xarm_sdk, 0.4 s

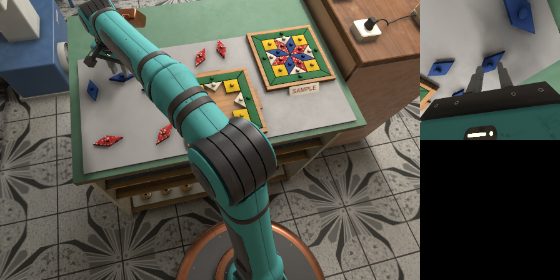R 786 313 46, 0 0 -100, 50 87 0, 31. Base. Camera 147 191 815, 39 -14 -91, -22 -97 5
arm.set_servo_cartesian([785.6, 313.3, 45.8, -179.8, 0.0, 150.2])
arm.set_gripper_position(242)
base.move(0.0, 0.0, 0.0)

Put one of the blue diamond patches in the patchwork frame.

arm.set_servo_cartesian([785.4, 312.8, 34.9, -179.9, 0.0, 150.2])
base.move(0.1, 0.1, 0.0)
